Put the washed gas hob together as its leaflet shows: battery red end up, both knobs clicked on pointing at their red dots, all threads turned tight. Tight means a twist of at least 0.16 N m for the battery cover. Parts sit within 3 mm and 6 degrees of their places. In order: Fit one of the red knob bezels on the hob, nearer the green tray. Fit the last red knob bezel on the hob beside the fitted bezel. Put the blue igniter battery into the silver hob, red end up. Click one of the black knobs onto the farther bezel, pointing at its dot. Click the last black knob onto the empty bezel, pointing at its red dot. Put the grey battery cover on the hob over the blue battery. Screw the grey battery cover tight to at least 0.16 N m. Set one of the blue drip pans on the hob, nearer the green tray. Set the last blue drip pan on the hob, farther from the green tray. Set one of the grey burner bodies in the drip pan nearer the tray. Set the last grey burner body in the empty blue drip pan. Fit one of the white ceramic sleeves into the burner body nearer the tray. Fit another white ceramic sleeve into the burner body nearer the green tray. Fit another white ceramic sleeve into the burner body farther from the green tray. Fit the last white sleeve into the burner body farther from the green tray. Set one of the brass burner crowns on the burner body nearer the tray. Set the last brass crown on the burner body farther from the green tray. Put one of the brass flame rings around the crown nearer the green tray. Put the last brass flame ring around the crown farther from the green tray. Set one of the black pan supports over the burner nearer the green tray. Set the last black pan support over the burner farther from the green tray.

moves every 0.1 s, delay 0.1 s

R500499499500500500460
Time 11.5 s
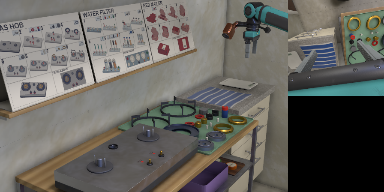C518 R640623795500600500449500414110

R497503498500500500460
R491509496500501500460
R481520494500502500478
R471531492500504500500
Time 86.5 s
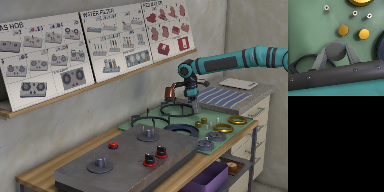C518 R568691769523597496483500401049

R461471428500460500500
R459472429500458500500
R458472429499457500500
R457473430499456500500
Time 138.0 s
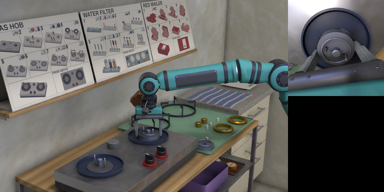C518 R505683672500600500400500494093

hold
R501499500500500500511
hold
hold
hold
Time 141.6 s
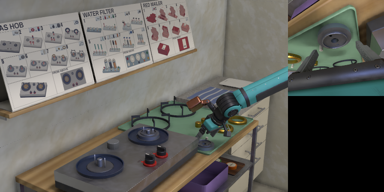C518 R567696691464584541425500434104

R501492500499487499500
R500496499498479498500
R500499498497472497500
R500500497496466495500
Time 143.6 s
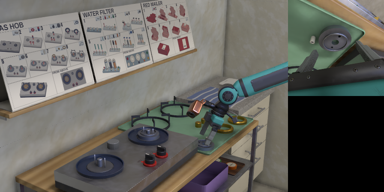C518 R568697690459591497506500400104

R500517500
R501516500
R501513500
R501507500
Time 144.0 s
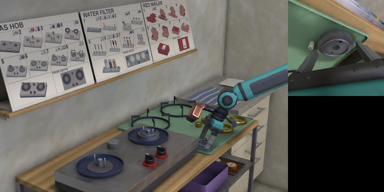C518 R568702690459591497506500400104

R501503500
hold
hold
hold
R501499500500500500460
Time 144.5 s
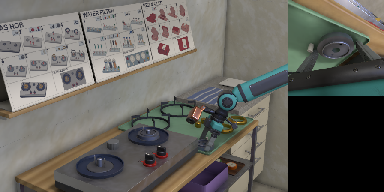C518 R568703690459591497506500400104

R501499500500500500460
R501499500500500500460
R501499500500500500490
R501499500500500500490
R501499500500500500490
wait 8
R500490499
R500480499
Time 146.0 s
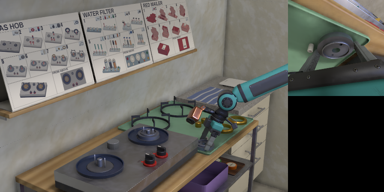C518 R568704690459591497506500400092

R497463497
R493450494
R485439487
R475435480
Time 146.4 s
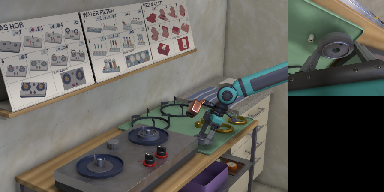C518 R566693689459591498506500400092

R463439469
R452446461
R443459454
R437469449
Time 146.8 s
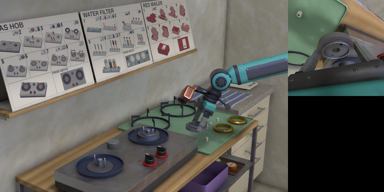C518 R555676680460592498506500400092

R433479446500499501500
R431485444
R431488443
R430490443499499501500
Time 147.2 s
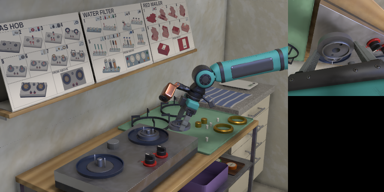C518 R534669664460592498507501400092

R430490443
R430491444499498501500
R430491443
R431491444
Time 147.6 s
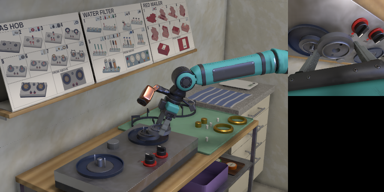C518 R513667646460592497508500400092

R431491444
R431491444500499501500
R430491444
R430491443
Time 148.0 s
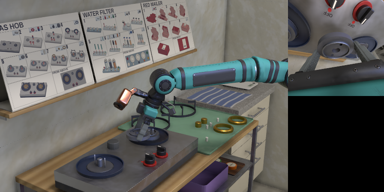C518 R491664629460591497509500400092

R432494445499499501500
R435498447
R443506454
R453513462
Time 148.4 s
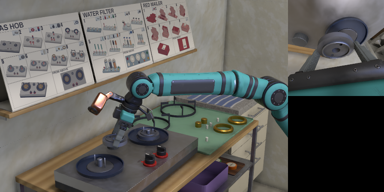C518 R470663612460591496510500400092

R468519473
R481520483
R491515492
hold
